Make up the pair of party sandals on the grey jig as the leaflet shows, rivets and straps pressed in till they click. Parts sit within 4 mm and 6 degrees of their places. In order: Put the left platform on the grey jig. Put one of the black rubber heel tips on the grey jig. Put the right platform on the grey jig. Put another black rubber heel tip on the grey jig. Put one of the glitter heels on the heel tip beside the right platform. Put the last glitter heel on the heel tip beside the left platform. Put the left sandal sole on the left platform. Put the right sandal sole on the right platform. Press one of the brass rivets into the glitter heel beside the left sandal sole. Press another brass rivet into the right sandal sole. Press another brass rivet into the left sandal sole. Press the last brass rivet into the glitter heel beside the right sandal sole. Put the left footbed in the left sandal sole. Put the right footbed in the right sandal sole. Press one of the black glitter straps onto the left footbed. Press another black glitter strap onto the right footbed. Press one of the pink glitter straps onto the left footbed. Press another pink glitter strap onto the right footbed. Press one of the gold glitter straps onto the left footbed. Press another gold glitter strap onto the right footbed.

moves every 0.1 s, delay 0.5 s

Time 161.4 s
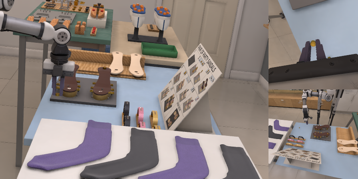C520 R446648645500600500600500505015e359572621

R503505548e536510504
R502512533e527511504
R501516517
R501510505
R500503500
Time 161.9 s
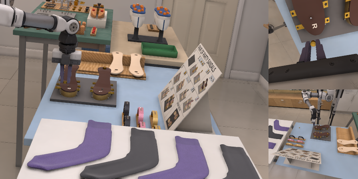C520 R448646674500600500600500504015e374571621

R500500500
R500500500
hold
R500502500
R500504501
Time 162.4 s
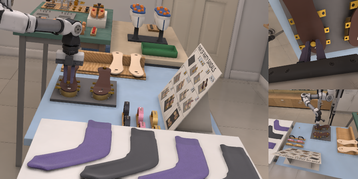C520 R449651686500600500600500505015e386576623

R500505501
R500504500
R500504500
R500505500
R500505500
R500505500
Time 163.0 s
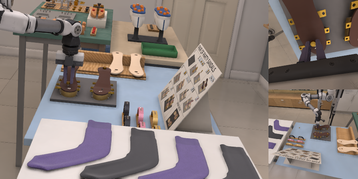C520 R449652686500600500600500505015e387576623

R500505500
R500506500
R500507500
hold
hold
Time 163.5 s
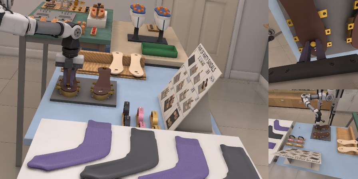C520 R449654686500600500600500505015e387577623

hold
R500502500
R500498500
hold
hold
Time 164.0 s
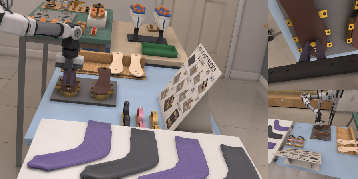C520 R449655686500600500600500505015e387578623

hold
R500499500
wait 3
R500499500
hold
hold
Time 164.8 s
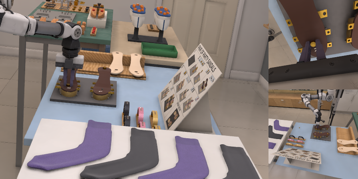C520 R449654686500600500600500505015e387577623

hold
R500501500
R500502500500500500514
R500501500500500500513
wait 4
R500499500
R500491500
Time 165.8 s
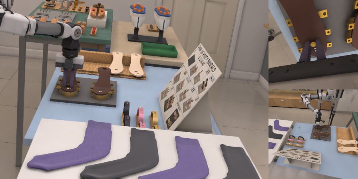C520 R449655686500600500600500505015e387577623

R500481497
R503478483
R505481466500500500504e478489497
R506490455e472495496
R507497450
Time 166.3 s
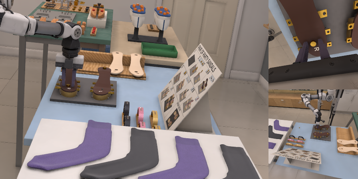C520 R449654686500600500600500505028e387577623

R508502448
R508504448
R508505449
R508506449
R508506449
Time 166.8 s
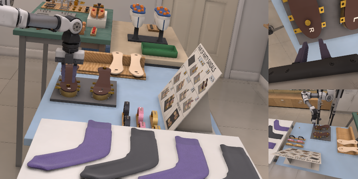C520 R451645670500600500600500505032e378572621

R508506449
R508506450
R507508450e502508499
R507511452
R507514456
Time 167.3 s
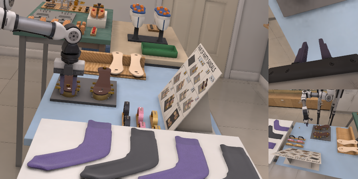C520 R455648642500600500600500505032e369572621

R505516469
R503516483
R502510493
hold
R500500500
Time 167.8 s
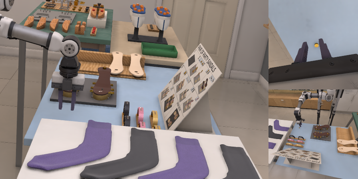C520 R459652615500600500600500505032e369575621

hold
R500501500
R500508500
R500515500
R500516500
R501513500
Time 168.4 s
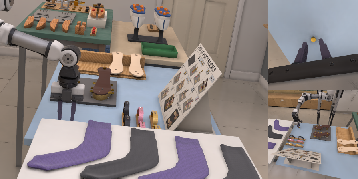C520 R460658608500600500600500505032e372579621

R501507500
hold
hold
R499500500500500500475
hold
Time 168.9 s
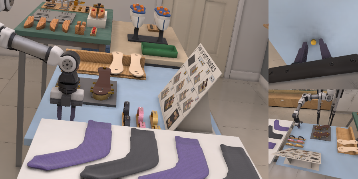C520 R460663608500600500600500505032e373581621

hold
hold
hold
hold
hold
hold
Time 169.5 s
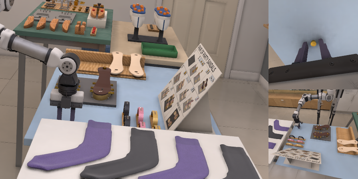C520 R460664608500600500600500505024e373582621

hold
hold
R501501500
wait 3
R500491502
R502480507
R507475521
R512477537e507491500
R514483547
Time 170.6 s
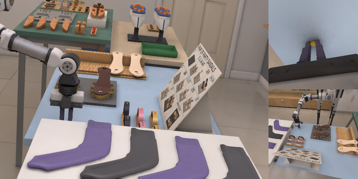C520 R460664608500600500600500505015e373582621

R515487550
R515489552
R516491552
R516492552
R516492552
